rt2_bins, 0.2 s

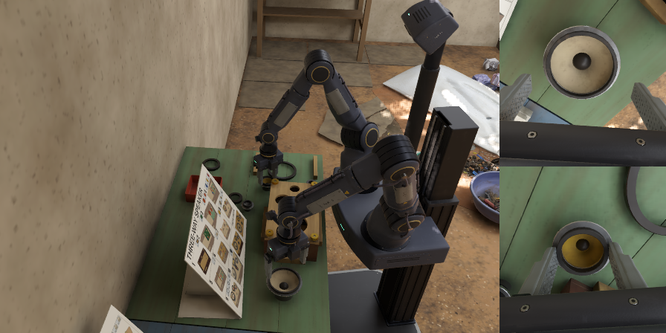R 397 -240 50, 0 0 -100, -92 -39 0, 55. L 426 270 130, 0 0 -100, -94 -35 0, 109. Base. Camera 655 1145 1209, -10 -78 -61, -99 13 1

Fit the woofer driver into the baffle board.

0 128 128 128 128 128 128 151 128 128 128 128 128 128 1 128 128 128
